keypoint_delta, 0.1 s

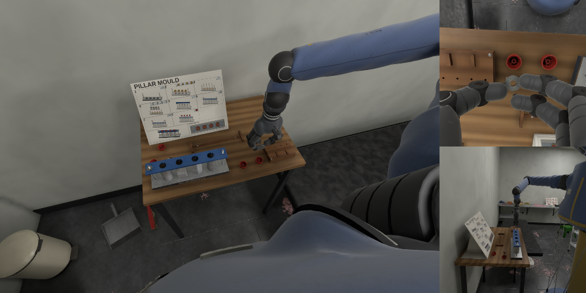R 181 669 501, -1 100 2, -97 0 -25, 9, tips 0 -19 159, 15 17 161, -15 8 159. Head -22 53. Camera 783, 0 81 59, 100 0 0

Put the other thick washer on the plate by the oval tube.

R460490491487501503510501495t500503499i500495498m500500501
